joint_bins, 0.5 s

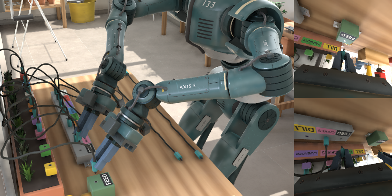R joints 91 -14 -114 58 61 -40 65, 595 194 87, 61 36 -70, -51 86 0, 14. L joints 90 64 -106 100 43 -50 69, 593 373 103, 70 15 -70, -20 98 1, 14. Torso joints 358. Base. Camera 767 1131 688, -33 -82 -46, -93 37 0

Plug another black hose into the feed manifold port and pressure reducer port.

124 127 127 126 125 129 129 0 124 127 128 126 124 131 131 0 128 128 128 128
